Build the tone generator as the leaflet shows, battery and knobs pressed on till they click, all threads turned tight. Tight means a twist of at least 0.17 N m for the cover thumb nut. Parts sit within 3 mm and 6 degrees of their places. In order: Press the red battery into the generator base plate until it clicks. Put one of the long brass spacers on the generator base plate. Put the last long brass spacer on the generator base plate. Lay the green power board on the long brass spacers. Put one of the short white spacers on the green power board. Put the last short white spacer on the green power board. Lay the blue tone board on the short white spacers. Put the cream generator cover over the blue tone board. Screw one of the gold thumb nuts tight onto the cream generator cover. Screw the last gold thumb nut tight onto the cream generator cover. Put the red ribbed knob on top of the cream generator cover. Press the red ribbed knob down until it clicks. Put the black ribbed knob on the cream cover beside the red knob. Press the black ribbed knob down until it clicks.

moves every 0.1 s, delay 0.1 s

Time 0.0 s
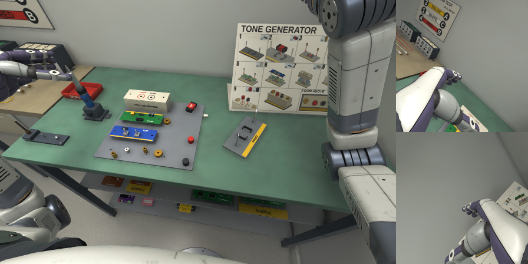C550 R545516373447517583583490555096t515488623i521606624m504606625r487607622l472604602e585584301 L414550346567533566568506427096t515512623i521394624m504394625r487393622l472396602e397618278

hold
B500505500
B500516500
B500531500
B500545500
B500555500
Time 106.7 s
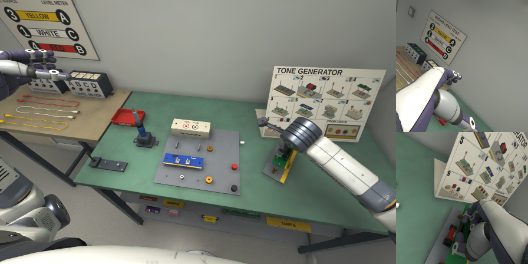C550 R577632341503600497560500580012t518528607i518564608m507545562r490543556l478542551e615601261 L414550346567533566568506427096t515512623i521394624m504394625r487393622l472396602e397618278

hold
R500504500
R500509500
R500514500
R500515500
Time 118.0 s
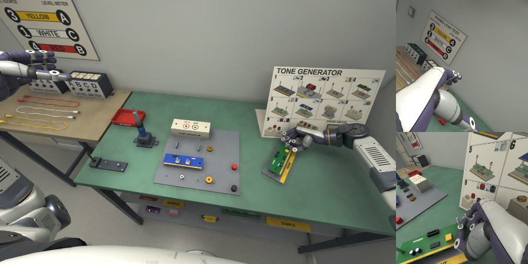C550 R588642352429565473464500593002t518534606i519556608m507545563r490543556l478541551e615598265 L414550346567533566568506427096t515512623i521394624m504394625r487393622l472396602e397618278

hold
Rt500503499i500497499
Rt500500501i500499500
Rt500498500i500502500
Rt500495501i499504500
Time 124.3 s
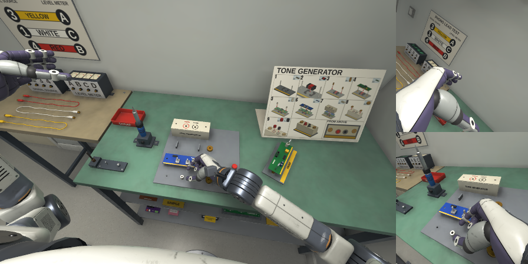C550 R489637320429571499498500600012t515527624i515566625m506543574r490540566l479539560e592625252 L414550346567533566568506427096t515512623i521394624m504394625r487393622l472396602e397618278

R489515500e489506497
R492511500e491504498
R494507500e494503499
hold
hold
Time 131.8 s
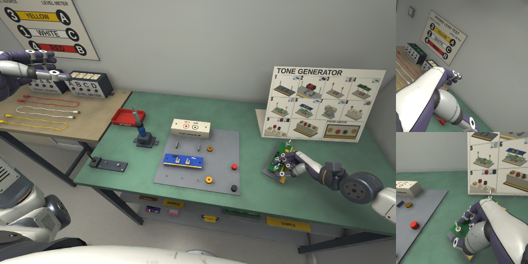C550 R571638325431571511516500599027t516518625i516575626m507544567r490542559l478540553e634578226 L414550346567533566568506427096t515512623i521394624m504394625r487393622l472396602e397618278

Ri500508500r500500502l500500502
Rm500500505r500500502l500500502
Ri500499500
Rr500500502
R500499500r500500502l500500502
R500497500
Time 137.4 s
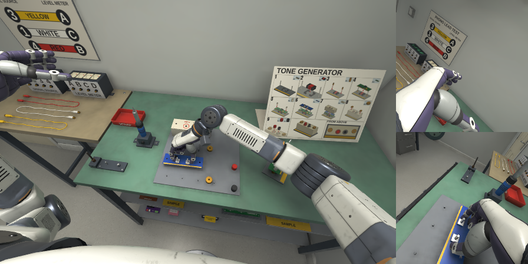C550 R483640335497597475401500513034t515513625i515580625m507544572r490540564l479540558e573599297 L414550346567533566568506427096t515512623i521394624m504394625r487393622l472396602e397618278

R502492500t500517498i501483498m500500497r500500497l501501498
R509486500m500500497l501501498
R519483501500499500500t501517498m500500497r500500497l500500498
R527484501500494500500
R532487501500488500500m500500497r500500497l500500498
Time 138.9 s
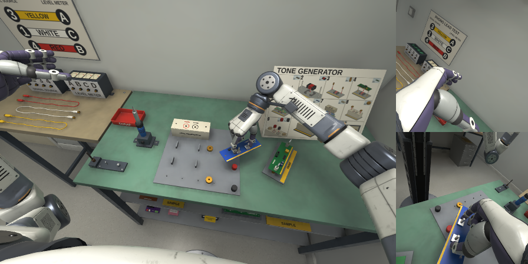C550 R540621337511597478412500453033t515514625i515579626m507545563r490543556l478542551e596584295 L414550346567533566568506427096t515512623i521394624m504394625r487393622l472396602e397618278

R555494501499482499500e519464500
R555495501500482499500e517465499
R550497502500482500500e512469499
R544500502500482500500e507474500
R538503501500486500500e505479501
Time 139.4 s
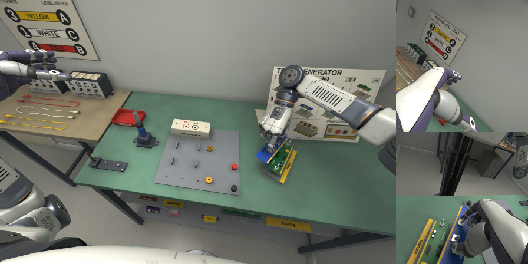C550 R568619338518597482431500427033t515514625i515579626m507545563r490543556l478542551e605568294 L414550346567533566568506427096t515512623i521394624m504394625r487393622l472396602e397618278

R532506501500490499500e505481498
R522511501e502493499
R512514501e500503499
R505510500e500505499
Re500501500
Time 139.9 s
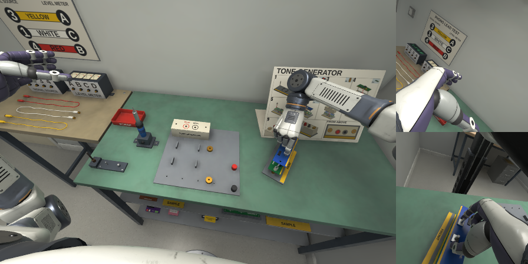C550 R580624338521597484440500420033t515514625i515579626m507545563r490543556l478542551e607562294 L414550346567533566568506427096t515512623i521394624m504394625r487393622l472396602e397618278

R500500500
hold
hold
R500502499501500500500
R500504498502500501500
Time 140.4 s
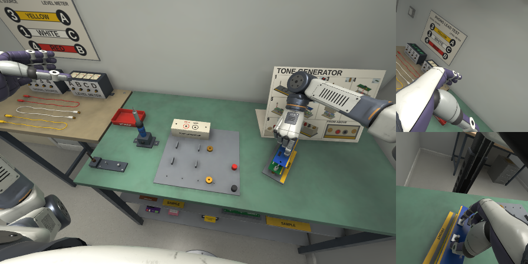C550 R580625338521596485440500420033t515514625i515579626m507545563r490543556l478542551e607562294 L414550346567533566568506427096t515512623i521394624m504394625r487393622l472396602e397618278

R500505498
R499505500
R499506500
R499506500
R500504500
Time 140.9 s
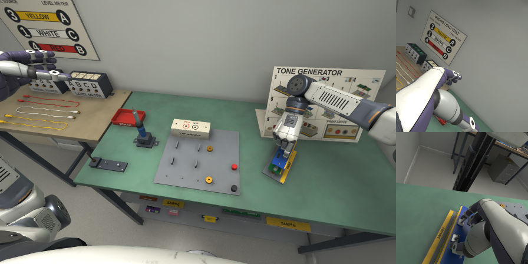C550 R580627337520597486440501420033t515514625i515579626m507545563r490543556l478542551e608563293 L414550346567533566568506427096t515512623i521394624m504394625r487393622l472396602e397618278

hold
hold
hold
R500504500
R500508500
R500511500
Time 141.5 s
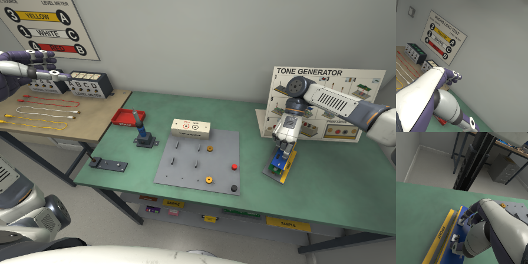C550 R580629337520597486440501420033t515514625i515579626m507545563r490543556l478542551e608564293 L414550346567533566568506427096t515512623i521394624m504394625r487393622l472396602e397618278

R500511500
R500509500
R500507500
hold
hold
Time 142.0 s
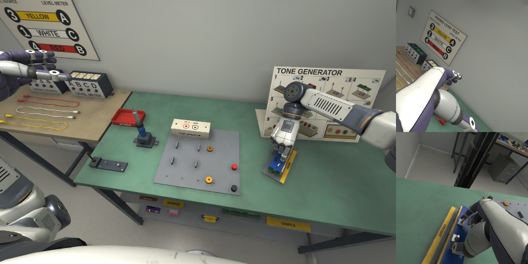C550 R580634338520597486440501420034t515514625i515579626m507545563r490543556l478542551e607567294 L414550346567533566568506427096t515512623i521394624m504394625r487393622l472396602e397618278

hold
hold
R500500500
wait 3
Rt500510499i501490499
Rt500502500i500498500
Rt500498500i500502500
Rt500496500i500504500
Rt500494500i500506500m500499502r500499501l500499501
Ri500506500m500499505r500499502
Rt500498500i500505500m500498507r500498506l501498505
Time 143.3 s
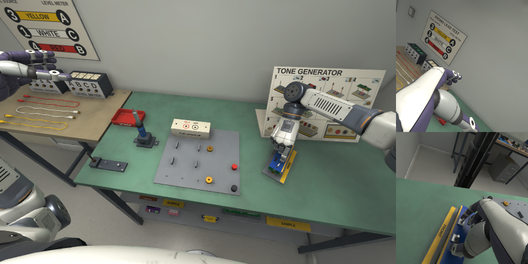C550 R580633337520597486440501420040t515509625i515583626m507545563r490543556l478542551e607567294 L414550346567533566568506427096t515512623i521394624m504394625r487393622l472396602e397618278

Ri500502500m500499507r500499504l500499503
Ri500499500m500500506r500499507l501499505
R500498500l500499504
R500494500r500499503l501499504
R500487500r500500502l500500502
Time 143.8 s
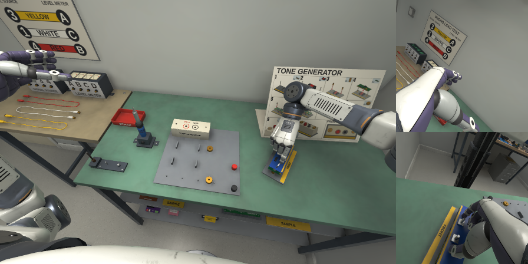C550 R580633337520597486440501420043t515507625i515587626m507543573r490541564l479539557e607567293 L414550346567533566568506427096t515512623i521394624m504394625r487393622l472396602e397618278

R500481500
R500476500
R500478500
R500488500
Rm500500501
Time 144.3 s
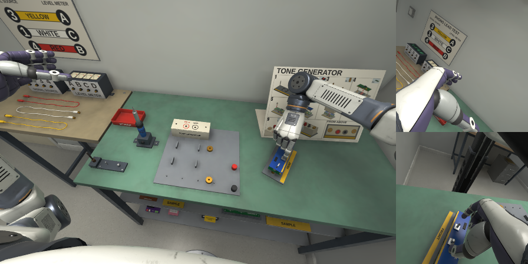C550 R580624337520597486440501420043t515507625i515586626m507543574r490541566l478539560e609563293 L414550346567533566568506427096t515512623i521394624m504394625r487393622l472396602e397618278

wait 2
R500500500
Rt500499500i501502500m499500502
Rt500494500i503508500m499503517
Rt500487500i506514500m498522540
Rt500484499i506515499m499545544
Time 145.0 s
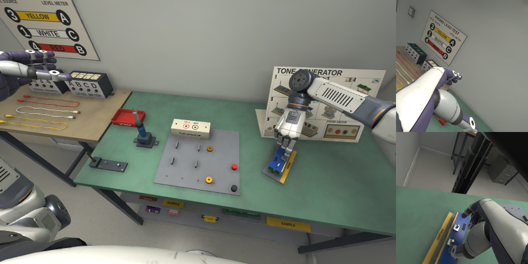C550 R580623337520597486440501420046t515505625i516590626m506543580r490541566l478539560e609562293 L414550346567533566568506427096t515512623i521394624m504394625r487393622l472396602e397618278

Rt500487498i506510498m501553530
Rm502538509
Rm501521500
Rm501509499
Rt500503501i500499500m500495500
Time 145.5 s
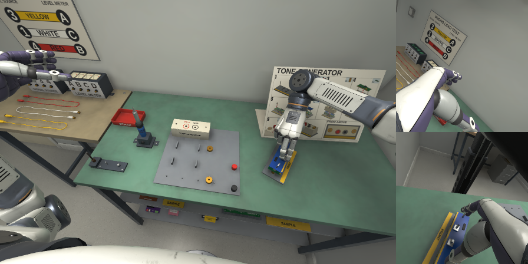C550 R580623337520597486440501420096t515488623i523602626m506602625r490541566l478539560e609562293 L414550346567533566568506427096t515512623i521394624m504394625r487393622l472396602e397618278

R495496502t500512502i500491500m500487501
R488491505500501500500t500511501m500487500
R482490508500506500500t500511500i500494498m500495500
R478493509501514500500t500503500i500500499m500497500e495497504
R477496510502523501500e501497499
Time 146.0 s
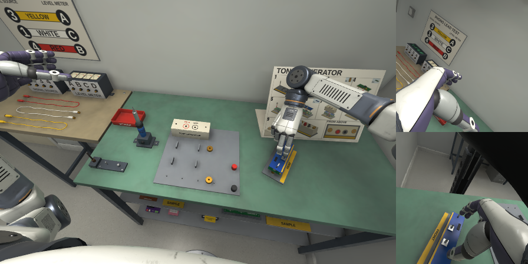C550 R576620339520597485438501422077t515500625i523592626m506592625r490541566l478539560e606562294 L414550346567533566568506427096t515512623i521394624m504394625r487393622l472396602e397618278

R476497511503530501500t500506500i500497500m500496500r500500499
R472497512504534501500t500501500i500499500m500499500r500499500
R466497514504535502500t500507500i500496500m500497499r500500499l501500499
R461497516504535502500t500499500i501500500m500501500r500500501l501500500
R461497516504534502500e506501495
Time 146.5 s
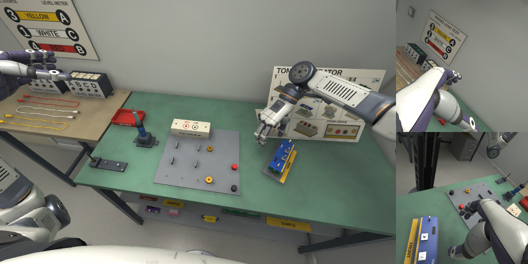C550 R561618345510598483407503463070t515504625i523590625m506589625r490540566l479539559e608562293 L414550346567533566568506427096t515512623i521394624m504394625r487393622l472396602e397618278

R461498516504534502500i500501500e507497494
R461500516504534502500m500501500
R460501516504535501500
R459501517504535500500
R458502516503535499500e492485509
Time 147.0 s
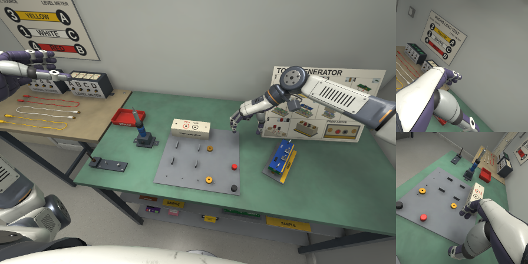C550 R541618354498599486403502524071t515504625i524590625m506590625r490540567l479539560e610561291 L414550346567533566568506427096t515512623i521394624m504394625r487393622l472396602e397618278

R458502516503535498500
R459502516503534498500
R461502515503532498500e474487519 Le501500500
R461504514503532497500e468497521 Le502500500
R460505515503534496500
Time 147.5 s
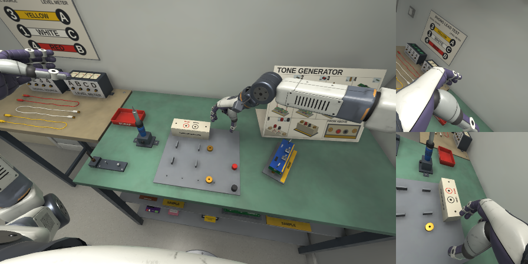C550 R520618363495600492434503575072t515504625i524590625m506590625r490540567l479539560e602552299 L414550346567533566568506427096t515512623i521394624m504394625r487393622l472396602e397617278

R458504517503534497500
R457504517503535497500
R460505516502533497500
R465505514502529497500
R473503511502523497500e450502510
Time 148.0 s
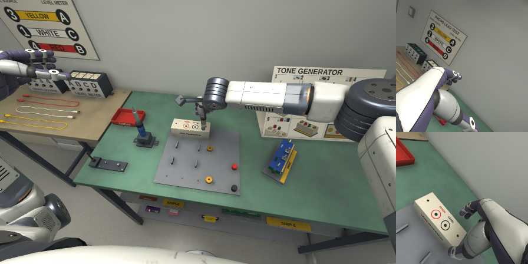C550 R499621371497600498488502599072t515504625i524590625m506590625r490540567l479539560e577555311 L414550346567533566569506427096t515512623i521394624m504394625r487393622l472396602e397618278

R480502507502517498500
R488501504501511499500
hold
R499501501
hold
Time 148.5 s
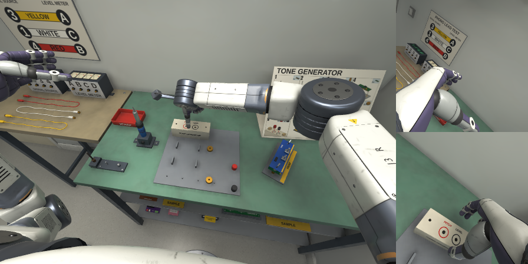C550 R490622375500600500515500599072t515504625i524590625m506590625r490540567l479539560e560556314 L414550346567533566569506427096t515512623i521394624m504394625r487393622l472396602e398618278

R500500500
R500501500
R500505500
R500512500e500513499
R500518500e500522498
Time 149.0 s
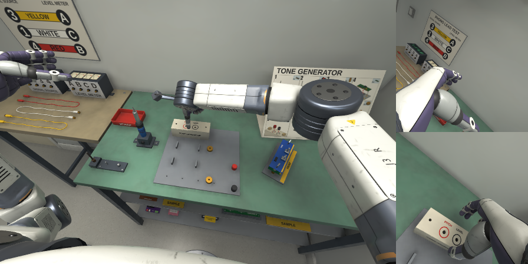C550 R490624375500600500515500599072t515504625i524590625m506590625r490540567l479539560e560557314 L414550346567533566568506427096t515512623i521394624m504394625r487393622l472396602e398618278

R500521500e500526497
R500521500e500526496
R500518500e499525496
R500514500e499520496
R500509500e499514497
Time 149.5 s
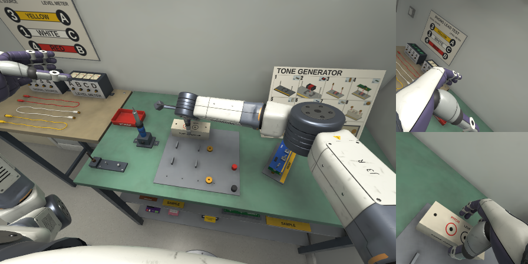C550 R490634375500600500515500599072t515504625i524590625m506590625r490540567l479539560e559569312 L414550346567533566568506427096t515512623i521394624m504394625r487393622l472396602e398618278

R500504500
hold
hold
Rt500503500i500495500m500495500
hold
Rt500503500i500495500m500495500
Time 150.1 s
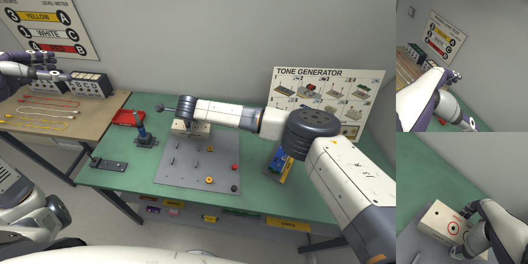C550 R490636375500600500515500599067t515505625i524587625m506588625r490540567l479539560e559573311 L414551346567533566568506427096t515512623i521394624m504394625r487393622l472396602e398618278

Rt500503500i500495500m500495500
Rt500503500i500495500m500495500
Rt500503500i500495500m500495500
Rt500503500i500495500m500495500
Rt500503500i500495500m500495500
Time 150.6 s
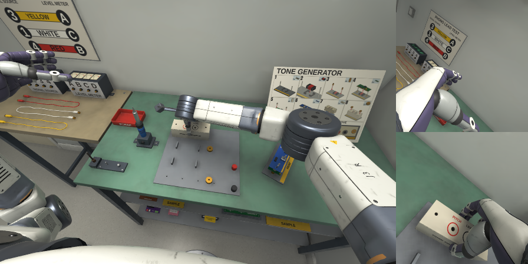C550 R490636375500600500515500599056t515509625i524580625m506580625r490540567l479539560e559573311 L414551346567533566568506427096t515512623i521394624m504394625r487393622l472396602e398618278

Rt500504500i500498500m500499500r500500499
Rt500512499i500496499m500496499r500500497l500500498
Rt501520498i499492499m500493498
Rt501521498i499491499m500491498r500500497l500500497
R500499500t501522497i499488498m500489497r500500497
R500495500m500488497l501501498
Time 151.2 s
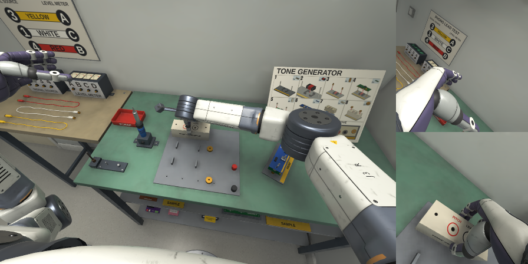C550 R490636375500600500515500599053t515511625i524579625m506579625r490540564l479539557e559573311 L414551346567533566568506427096t515512623i521394624m504394625r487393622l472396602e398618278

R502490499r500500497l501501498
R510485496i499489499l500501498
R518482493500499499500t502522497m499489498r500500497l500500498
R525483490500493500500
R530485488500487500500r499501498l500500498
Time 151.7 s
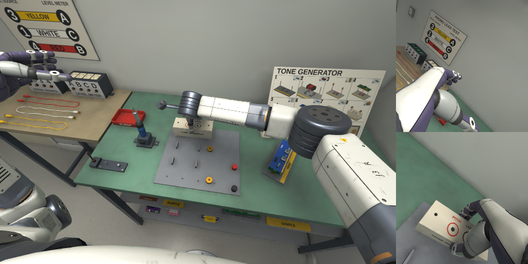C550 R494630373500600500515500599053t515511625i524578625m506578625r491540559l479540554e564571311 L414551346567533566568506427096t515512623i521394624m504394625r487393622l472396602e398618278

R539485485500484500500e555487488
R545483482500482500500e559484483
R548483480499482500500m500489497r500501499l500501499e561486476
R550483480499482500500e559486471
R551484480499482500500e555486467
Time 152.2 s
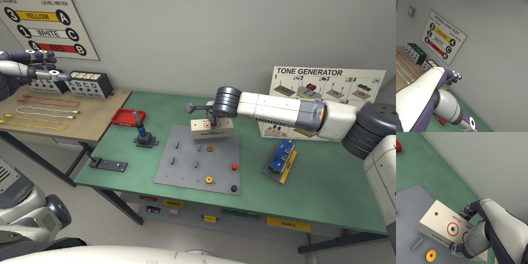C550 R514622365500600500487500599053t516511625i524578626m506578626r490541557l478541552e592564304 L414550346567533566568506427096t515512623i521394624m504394625r487393622l472396602e398618278

R551485480500482500500t501522497r500501499e551488463
R551486480500482500500e548488459
R551488479499482500500e543489457
R552489479499482500500e539488455
R551491480499482500500e533490456
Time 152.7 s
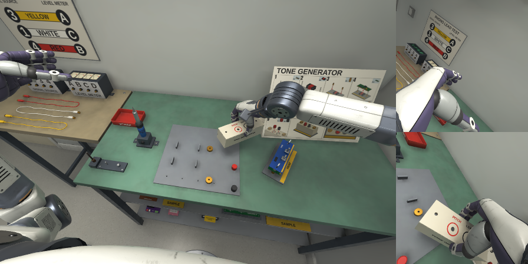C550 R540615354500600500456500590053t516511625i524578626m506578625r490542556l478541551e618558284 L414550346567533566568506427096t515512623i521394624m504394625r487393622l472396602e398618278

R552492480499482500500e528494456
R551493480500482500500e523496458
R546495482500481500500e518500463
R540498484500481500500e512502472
R534501486499485500500
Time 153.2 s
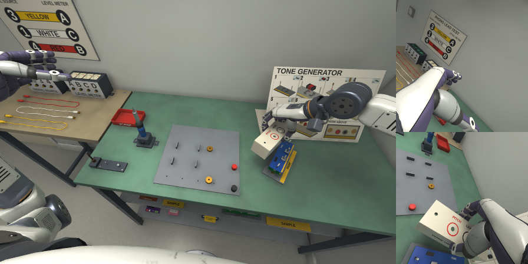C550 R566611344500600500430500571053t516511625i524578626m506578625r490542556l478541551e632555262 L414550346567533566568507427096t515512623i521394624m504394625r487393622l472396602e398618278

R529506489499491499500
R520511493
R511512495500499500500
R504509498
hold
